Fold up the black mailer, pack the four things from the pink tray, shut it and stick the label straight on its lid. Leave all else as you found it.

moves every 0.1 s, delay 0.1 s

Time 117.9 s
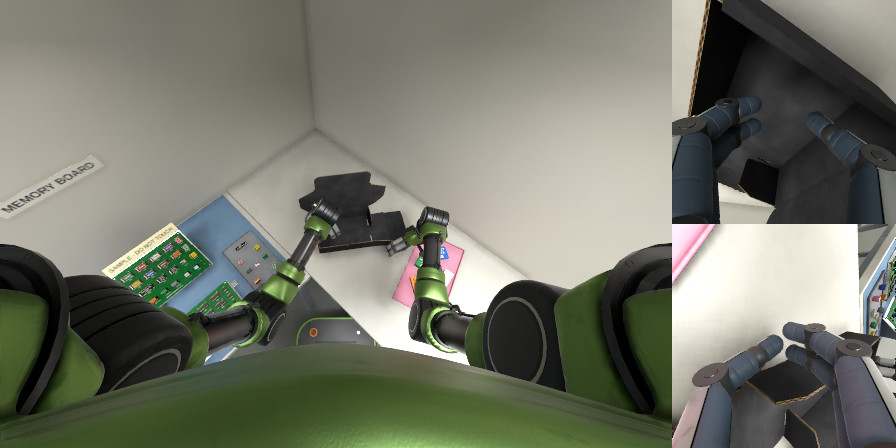C563 R563728333433570475434428476000t500492643i512507645m488507645e567657261 L502720355520598499449511585041t500530645i512472647m488471647e461656263 E500563

Rm500494498 L501535499505511501500
Rt500495503i500505502m500503502 L500529499
L499521499
Ri500505502 L499512499
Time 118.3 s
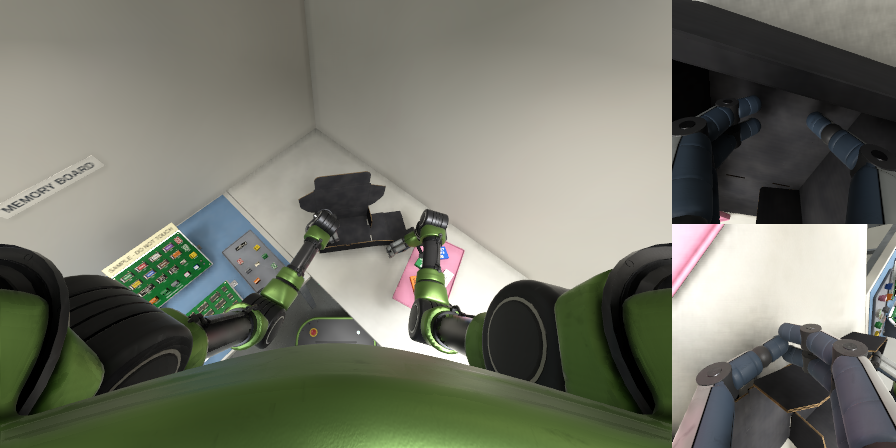C563 R563730333433570476434429476000t500495642i512504645m488505644e567657261 L503732356518598502467504594041t500530645i512471647m488471647e461656263 E500563

Rt500498501
Lt500502501
R500500501m500501500
hold
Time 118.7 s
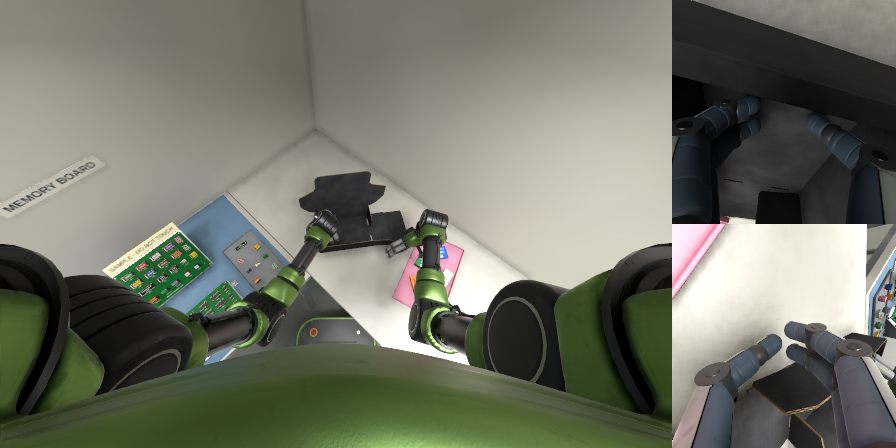C563 R563730334433570476434429476002t500490646i512509646m488509647e567657262 L503733357518598503467503594041t500529645i512471646m488471647e461656264 E500563

Li500501502
R501501510500502499500 Lt500503501i500501502
R504502527500505499500
R502503542500509499500
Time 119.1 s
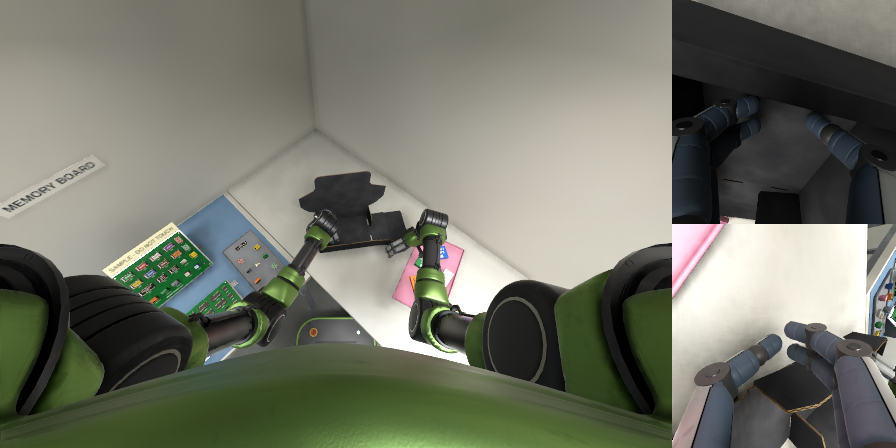C563 R564730334433570476434429476002t500490646i512509646m488509647e567657263 L503733357517598503467503594041t500529645i512471646m488471647e461656264 E500563

R495502551500513500500 Lt500503501
R481501548500513500500 Li500500502
R467499542500510500500
R455499528500504499500
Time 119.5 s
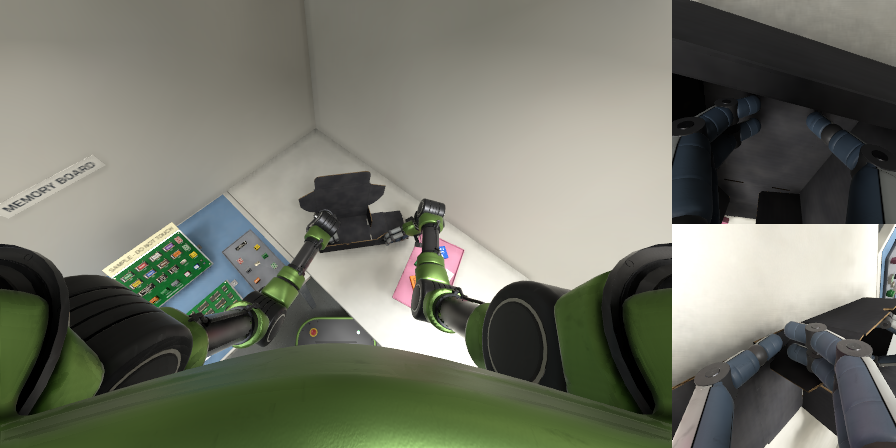C563 R562731349431571484431429485003t500490646i512509646m488510647e569654275 L503733357517598503467503594041t500530645i512471646m488471647e461656264 E500563

R447499512501497499500
R446500497501489500500 Lt500503502
R450500485500481500500
R462500483500481500500
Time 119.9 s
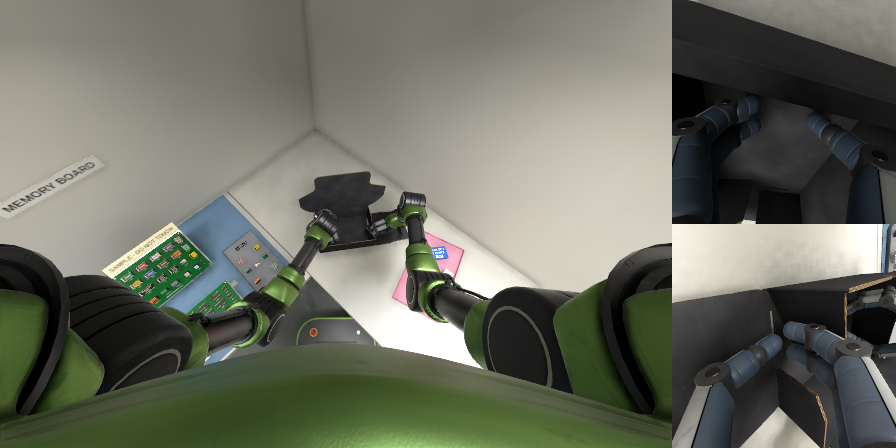C563 R546730356432571484431430484002t500490646i512508646m488509646e565653280 L503733357517598503467503594042t500530645i512471646m488471647e461656264 E500563

R479499487500487500500i500502501 Li500501502
R492500494 Lt500504501
Ri500502501
R500500500
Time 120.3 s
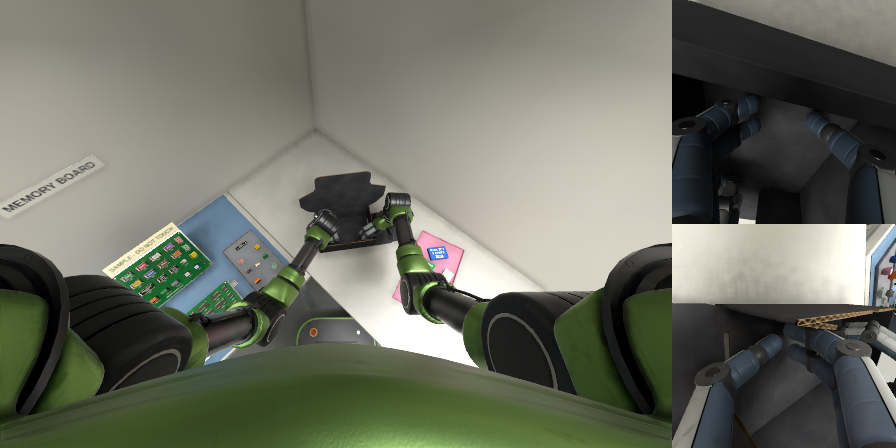C563 R537730351435571473434430472002t500490646i512509647m488509646e563653279 L503732357517598503467503594041t500529646i512471647m488471647e462656264 E500563

Ri500502500
R502499501500501500500t500498500i500504500m500502500
R515498508500510500500 Lt500504500
R531496516500518500500t500496500i500506500m500504500 Li500500501
R544495517500521500500t500496500i500505500m500504500
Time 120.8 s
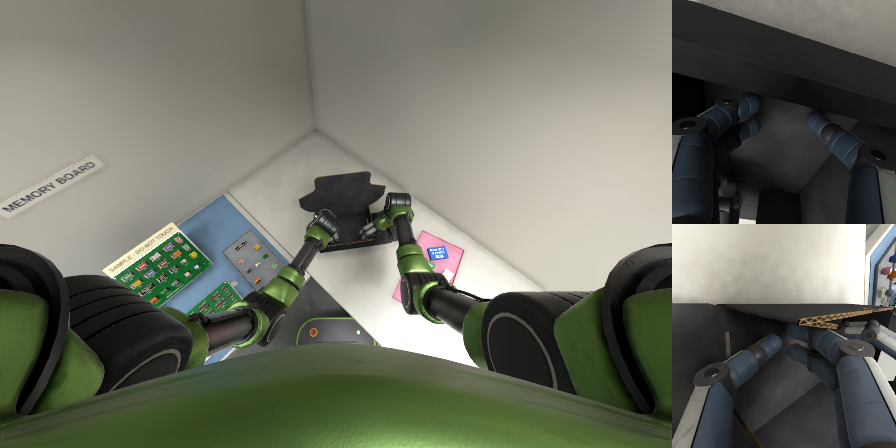C563 R538730352435571474434430474005t500488646i512512647m488510646e563653279 L503732357518598503467503594042t500530646i512471647m488471647e461656264 E500563

R551494514500517500500t500496500i500506500m500504500
R551494511500513500500t500496500m500504500
R548492511500510501500t500496500m500504500
R545491513500509501500t500495500i500502500m500505500
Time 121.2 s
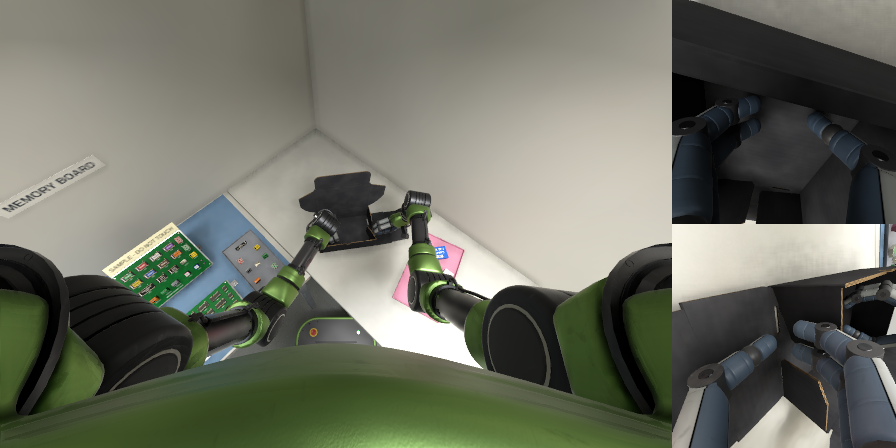C563 R554728357430571489430429489015t500484646i512518647m488515646e568653280 L503732357517598503467503594042t500530645i512471646m488471647e461656264 E500563

R542489515500509501500t500496500i500502500m500505500
R539489517500510501500t500495500i500503500m500505500
R536490517500511501500i500503500m500504500
R532493518500511501500t500495500i500505500m500505500 Li500499502
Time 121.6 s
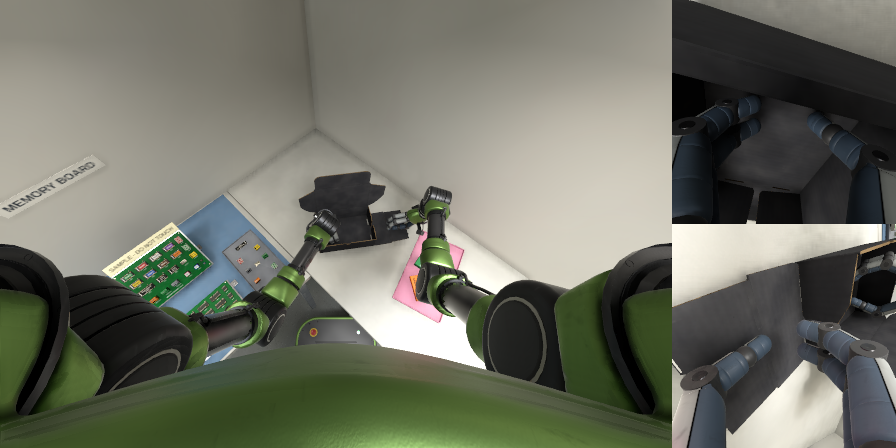C563 R567725362428570496430428495023t500480646i512520647m488519646e573651284 L503733357518598503467503594042t500530645i512471646m488471647e461656264 E500563

R530497518500511501500 Lt500503501
R526504519500511501500t500495500i500505500m500505500
R522512518500510500500
R513518513500508500500t500497500i500503500m500503500
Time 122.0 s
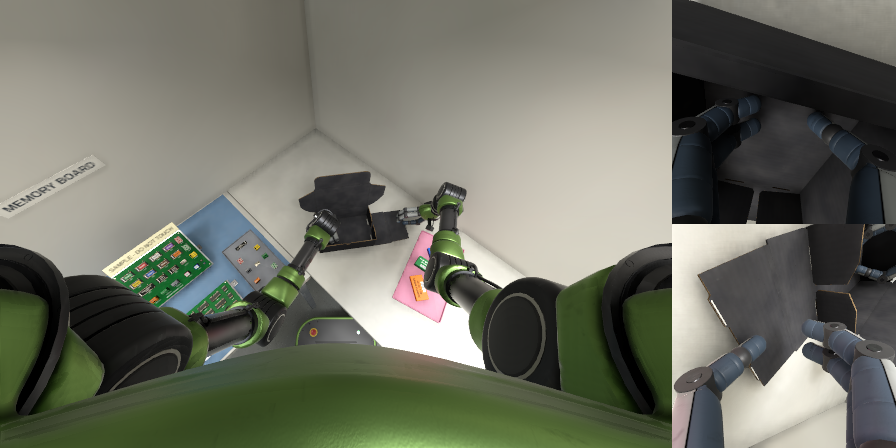C563 R579724369427568506432427506033t500474646i512525647m488525646e579647290 L503733357517598503467503594042t500530645i512471646m488471647e461656264 E500563

R502519506m500502500
R492514500
R486507498500501499500
R487503498
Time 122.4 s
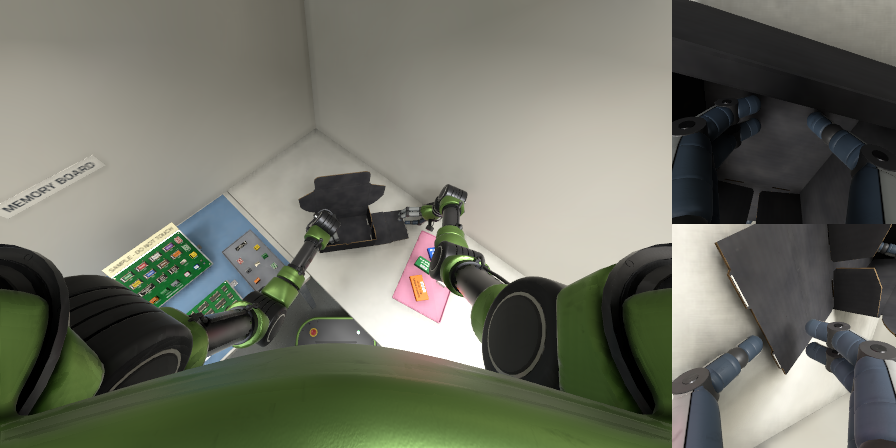C563 R582729372428568511433427510038t500472645i512527647m488528646e581644294 L503732357517598503467503594042t500530645i512471646m488471647e461656264 E500563

R491501498t500497500 Lt500503502
R496495499t500496501 Li500498502
R498489499
R497482499t500496501
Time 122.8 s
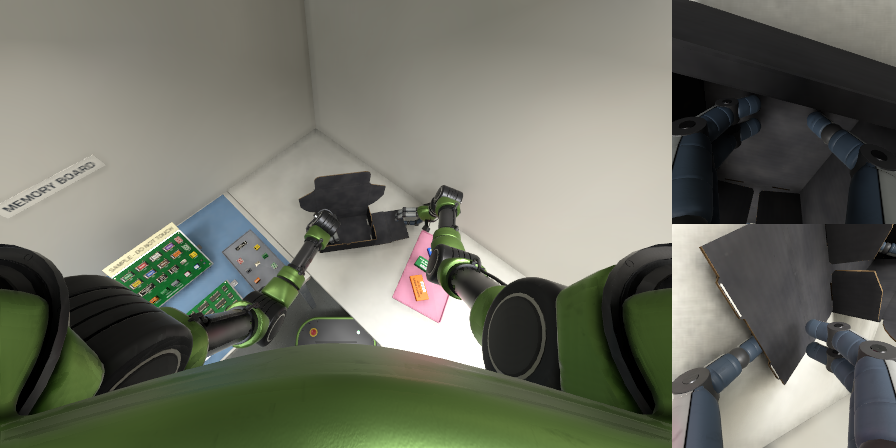C563 R579729372428569512432427511038t500472645i512528647m488528646e579645293 L503732357517598503467503594041t500530646i512471647m488471647e461656264 E500563

R494477499500499500500t500499500 Lt500504501i500499501
R489474497500493500500t500501500
R484471497500487501500t500504499i500498499m500498500
R480471496500487503500t500505499i500496499m500497500
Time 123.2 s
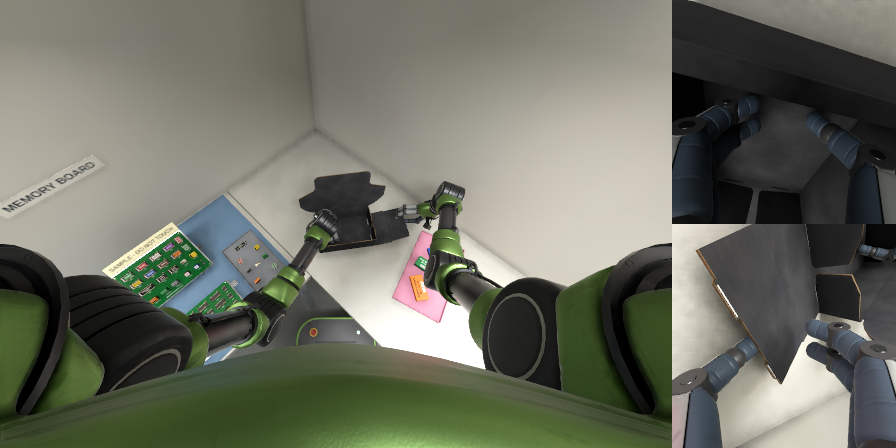C563 R577723371428569510432427509042t500469646i512528647m488528646e578647289 L503732357517598503467503594041t500529646i512471647m488471647e461656264 E500563

R476472496500490506500t500509497i500493498m500493498
R474472495500488505500t500515495i500488497m500489497 Lt500505500
R473472495500484503500t500515495i500489497m500489497
R469473494500485502500t500515495i500489497m500489497
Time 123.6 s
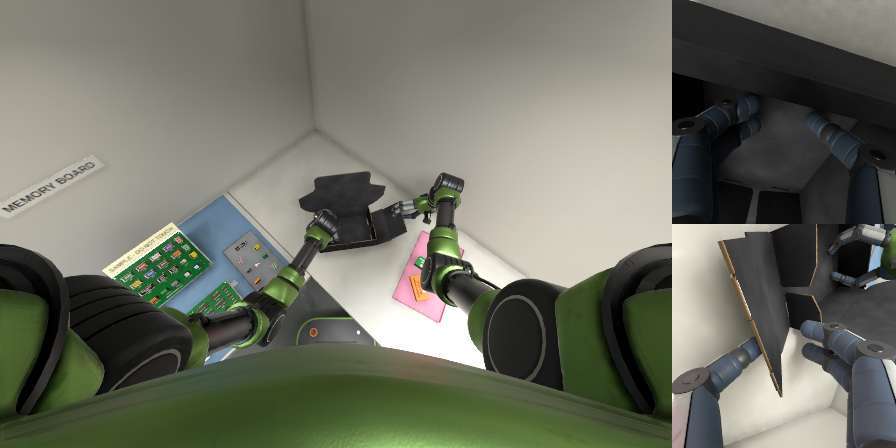C563 R570713370425566500434425500028t500477644i512521645m488522645e575648289 L503732357517598503467503594041t500529646i512471647m488471647e461656264 E500563

R463475494500489501500t500508497i500494498m500495498
R457480493t500505500i500495500m500496500
R455486493t500490506i500508504m500507504
R466492495t500487507
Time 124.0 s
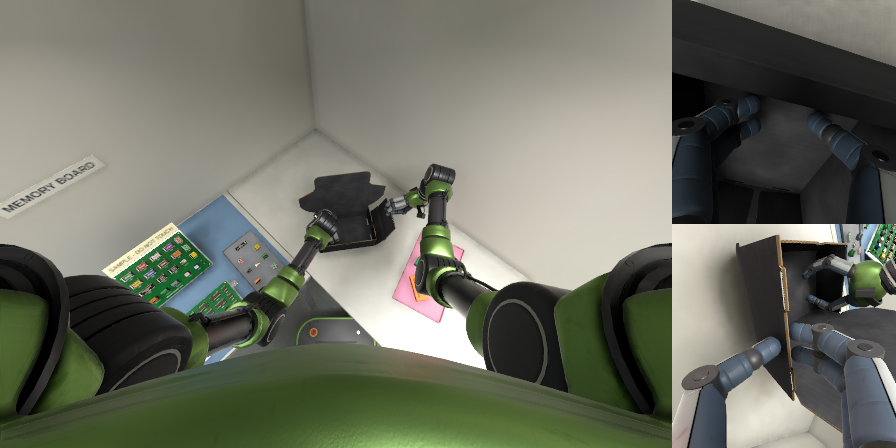C563 R558704367425565489436424490006t500489640i512511643m488513642e571649287 L503733357517598503467503594042t500530645i512471646m488471647e461656264 E500563

Rt500486506m500507503
Rt500490503
hold
hold
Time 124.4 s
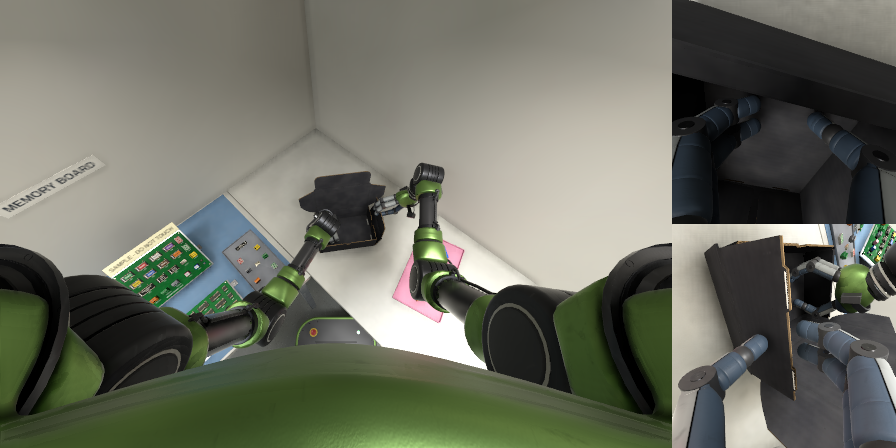C563 R550702366425565489436424490028t500475647i512520647m488520647e569650286 L503733357518598503467503594042t500530645i512471646m488471647e461656264 E500563

Rt500500501
Rt500502500 Lt500504502i500498502
R511500502t500503499
R532500505500501500500t500504498
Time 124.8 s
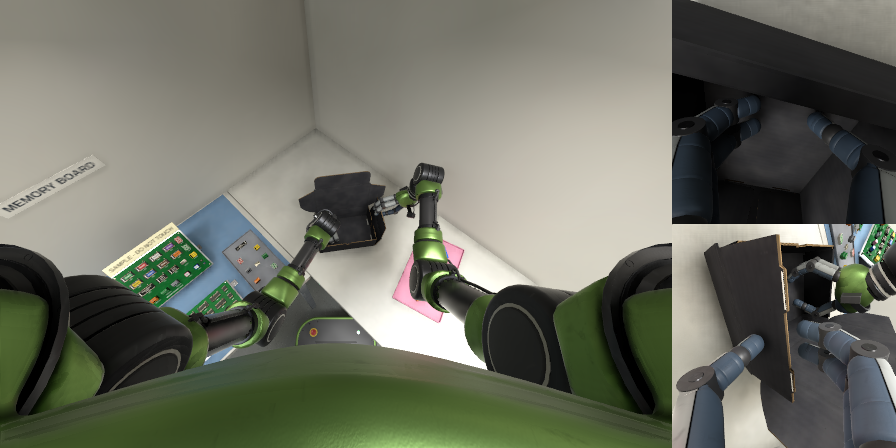C563 R550702366425565489436424490030t500473648i512520647m488520647e568650286 L503733357517598503467503594042t500530645i512471646m488471647e461656264 E500563

R552504509500506499500t500508498i500499500m500498500
R562511510500512497500t500511497i500496499m500496499
R565520506500516496500 Li500499502
R565526501500517495500t500507498i500495499m500495499
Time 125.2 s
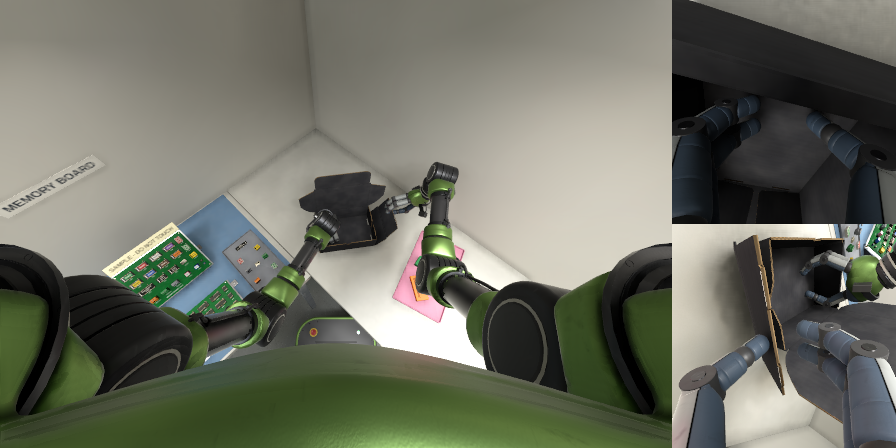C563 R564704369425565493435424494022t500479646i512519646m488519647e574648288 L503732357517598503467503594041t500530646i512471646m488471647e461656264 E500563

R559532495500513495500t500505498i500495499m500495499 Lt500505501
R547539490501507495500t500505499i500495499m500495499
R529543485503498495500t500499502i500499501m500499501
R512543481505488495500t500500502i500498501m500498501
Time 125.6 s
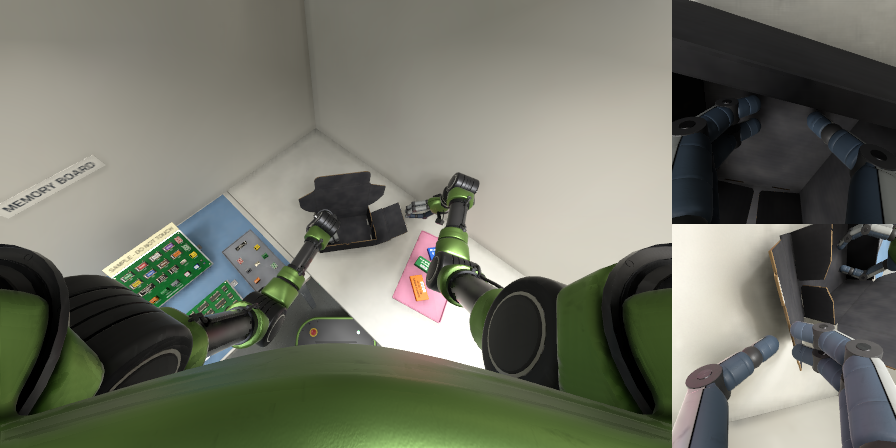C563 R585714369427569505431427504009t500487643i512514645m488513645e580647289 L503732357517598503467503594042t500530646i512471647m488471647e461656264 E500563

R494534482504483497500t500498501i500500501m500500501
R479520488503483500500t500498501i500501501m500501501 Li500498502
R471504494501488502500t500495500i500504500m500504500
R470491496500493504500
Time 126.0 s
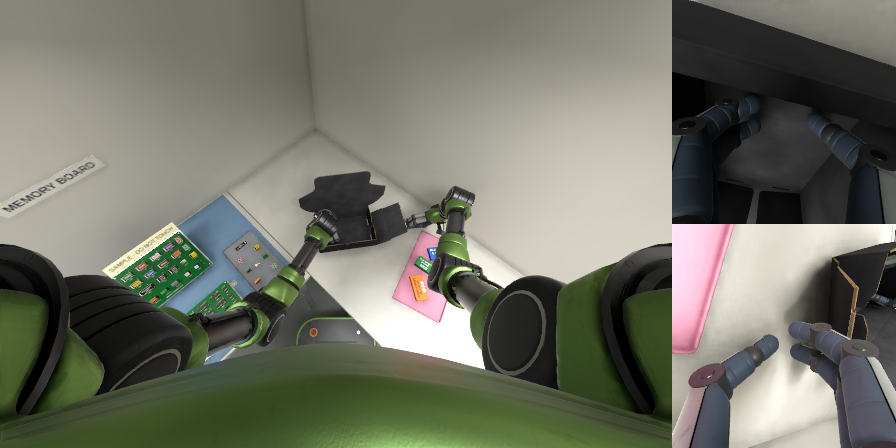C563 R586726363429571497430430490009t500486645i512513646m488513646e580648288 L503732357517598503467503594042t500530646i512471647m488471647e461656264 E500563

R472484497499497505500t500494500i500506500m500506500
R474482497499499506500
R474484497499500507500t500495500i500507500m500506500
R475486496499500507500i500507500
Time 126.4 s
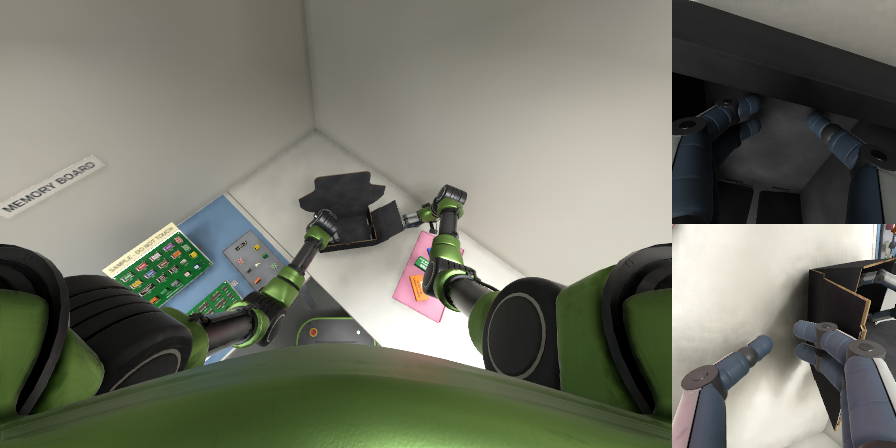C563 R577723362427568492434427486019t500481645i512517646m488517646e577649286 L503732357517598503467503594042t500530646i512471647m488471647e461656264 E500563

R474488497499499507500t500495500i500506500m500506500 Lt500505500
R473489496499499507500
R472491496499499507500t500494500i500506500m500506500
R471493496499500507500m500505500 Li500497502
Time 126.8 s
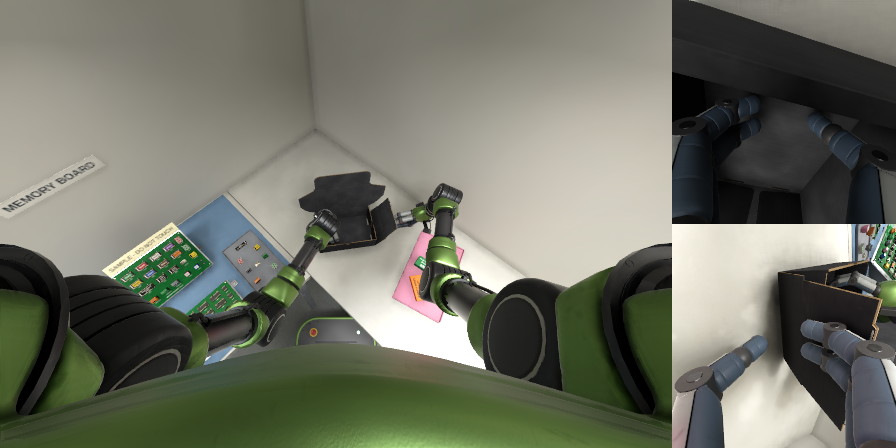C563 R567718360421561491440421487032t500475645i512524646m488523646e574651283 L503732357517598503467503594042t500531645i512471646m488471647e461656264 E500563

R470495496499500506500t500494500i500506500m500508500 Lt500504501
R468496495499500505500i500506500m500507500
R467498495t500495500i500508500m500509500
R467497495500500502500i500508500m500508500
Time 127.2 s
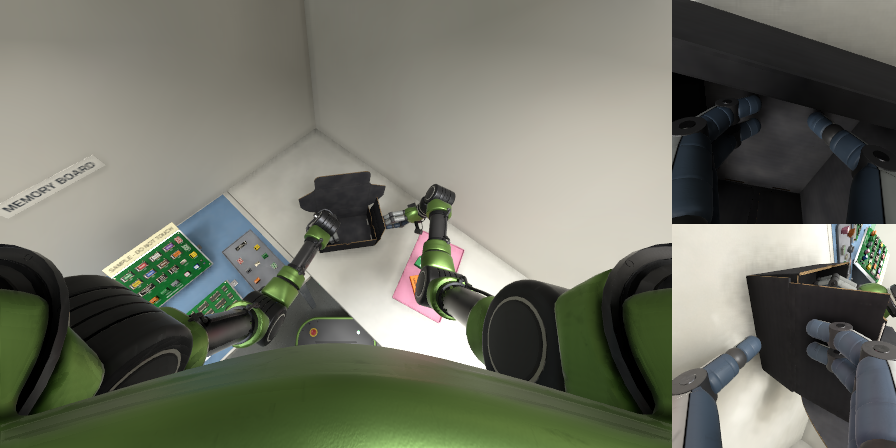C563 R557716359417555490446417487043t500469645i512529646m488529646e572652281 L503733357517598502467504594042t500531645i512471646m488471647e461656264 E500563

R469498496501500497500t500495500i500509500m500508500
R473499496501501490500m500507500 Li500496502
R476500496503501481500t500496500i500510501 Lt500504502
R480502496504502473500i500508501m500500501
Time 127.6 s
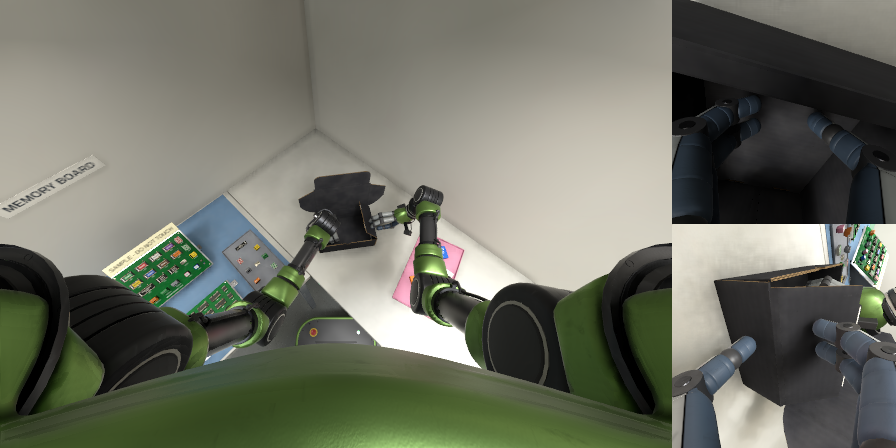C563 R547715357418557490444418487055t500464645i512535646m488538646e568654277 L503733357517598502467503594042t500531645i512471646m488471647e461656264 E500563

R486502498504501474500i500506501m500498500 Lt500504502
R492501499503501482500
Rt500503500i500498500
Rt500507500i500494500m500497500
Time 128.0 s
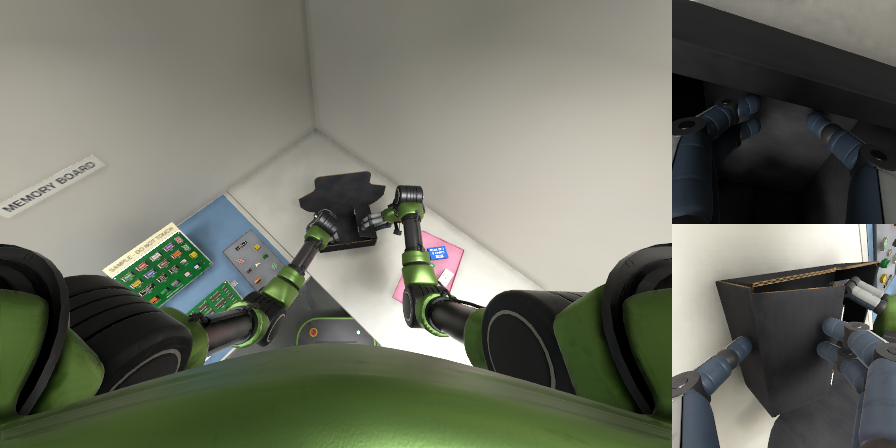C563 R543716356437577494424437485062t500461645i512543647m488538646e564655271 L503732357517598503467503594042t500530646i512471647m488471647e461656264 E500563

Ri500493499
Rt500507499
Rm500498500 Lt500505501
R498501500500500498500i500496500
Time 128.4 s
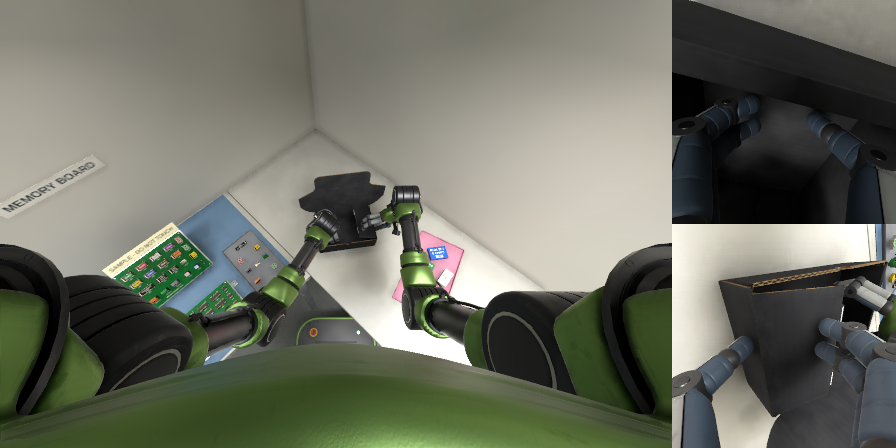C563 R543716356439579495423439485057t500463646i512539646m488536646e563655271 L503732357517598503467503594042t500530646i512471647m488471647e461656264 E500563

R496503499501500489500t500504499i500497500
R494506498503501479500t500499500m500499500
R493508498504501473500
R494510498505502472500t500499501i500496501m500497501
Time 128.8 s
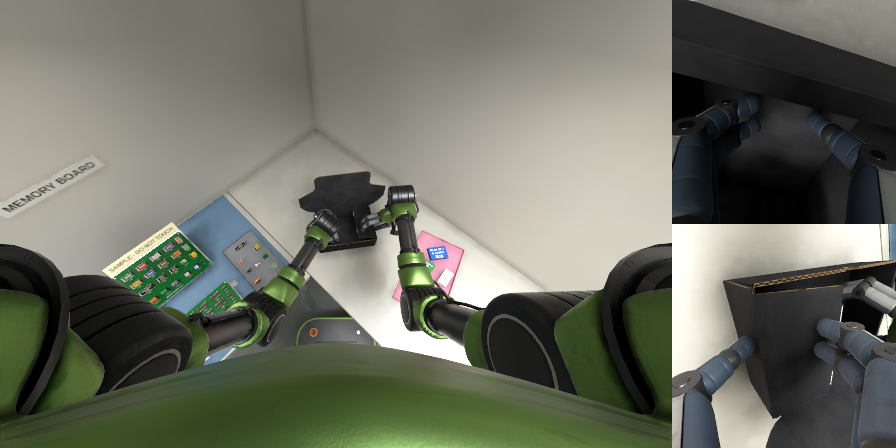C563 R542717356447585496417447484055t500464645i512538646m488535646e562656270 L503732357517598503467503594042t500530646i512471647m488471647e461656264 E500563

R496513499504501476500t500505500i500497500m500497500 Lt500505500
R499516500503501482500t500507499i500497500m500496499
R501518500502501486500t500509499i500496500m500495499
R502518500502501489500t500506499
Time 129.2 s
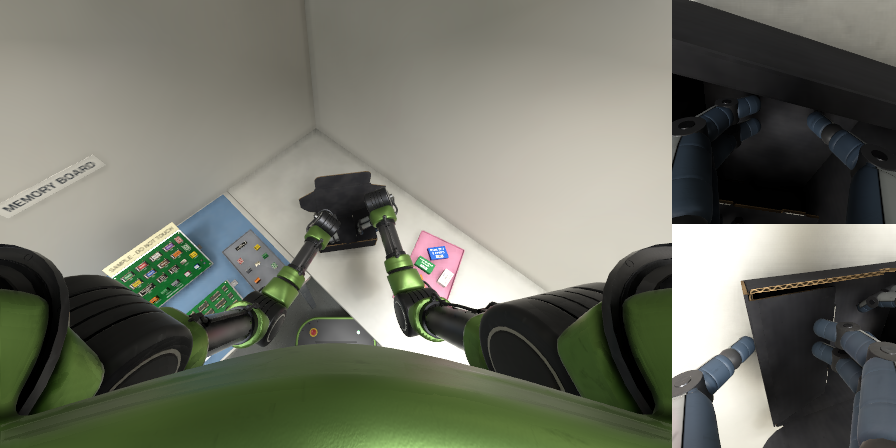C563 R542721356473596501405474484051t500466645i512534646m488533646e559656269 L503732357518598503467503594042t500530645i512471646m488471647e462656264 E500563

R502517500501500491500i500495500m500495500
R501516500501500493500t500504500i500495500m500495500 Lt500504501
R501514500501500494500
R502513500501500494500t500504500i500496500m500496500
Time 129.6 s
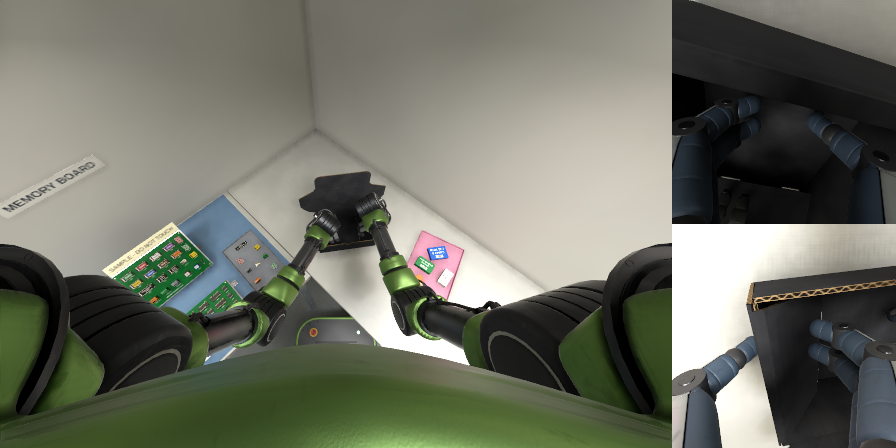C563 R542726356483599503403484484043t500471644i512531646m488529646e557656270 L503733357518598503467503594042t500531645i512471646m488471647e461656265 E500563

R502514500501500493500t500504500m500496500
R503514501501501492500t500504500i500496500m500496500
R503510501501501493500t500505499i500495499m500495499 Lt500504502
R504506501t500506499i500494499m500494499 Li500496502
